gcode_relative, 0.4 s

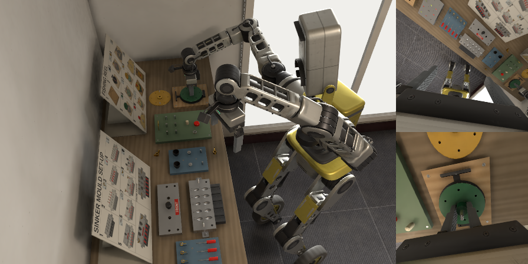R 228 -587 864, 0 0 -100, -37 -93 0, 23. L 446 40 1303, 0 0 -100, 0 -100 0, 110. Base. Camera 861 649 2166, -31 -58 -76, -86 50 -3

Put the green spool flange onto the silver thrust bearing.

T1 G91 G1 X0.2 Y0.0 Z-3.3 A0.0 B0.0 C0.0 S38.0
